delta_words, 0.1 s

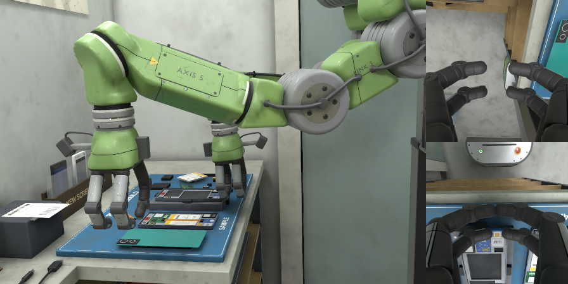R 33 313 935, 10 100 -1, -18 0 -98, 0, tips 18 -8 130, 18 5 130, -18 14 131, -18 -14 131. L -148 239 615, 0 100 0, 17 0 99, 25, tips 18 21 130, 18 -20 131, -18 -20 130, -18 21 131. Base. Camera 349, -1 19 98, 100 5 0

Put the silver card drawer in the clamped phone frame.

R right 0 tipaway 0t500501499i500498499m500496498r500504498 L right 0 close 1t500499500i500500500m500500500r500500500 B500500500
